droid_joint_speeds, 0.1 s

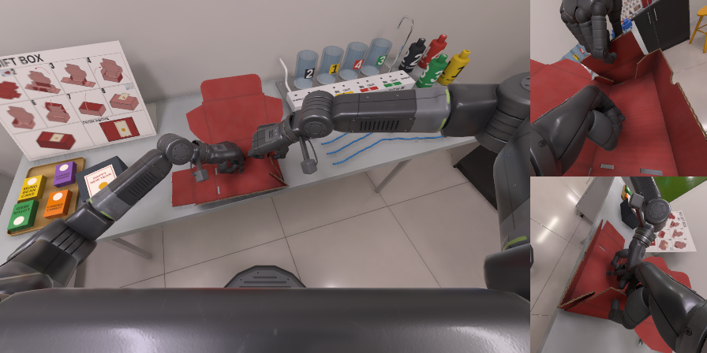R joints 88 32 -106 106 76 -37 -16, 431 -9 962, 28 -4 -96, 1 100 -4, 12, tips 18 27 110, 17 64 109, 6 45 76, -10 40 64, -21 39 58. L joints 29 36 -44 98 69 -52 -22, 442 85 875, 0 -23 -97, -54 81 -20, 0, tips 21 -44 80, 17 -49 125, 7 -44 74, -10 -40 66, -22 -39 60. Torso joints 378. Base. Head 0 58. Camera 58 0 1455, 53 0 -85, 0 -100 0

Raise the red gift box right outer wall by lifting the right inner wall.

[0.00, 0.00, 0.00, 0.00, 0.00, 0.00, 0.00, 1.00, 0.000, 0.010, -0.004, 0.000, 0.000, 0.000, 0.000, 0.000, 0.000, 0.000, 0.000, 0.000, 0.000, 0.000, 0.000, 0.00, 0.00, 0.00, 0.00, 0.00, 0.00, 0.00, 1.00, 0.000, 0.000, 0.000, 0.000, 0.000, 0.000, 0.000, 0.000, 0.000, 0.000, 0.000, 0.000, 0.000, 0.000, 0.000, 0.000, 0.000, 0.000, 0.00, 0.00, 0.00]
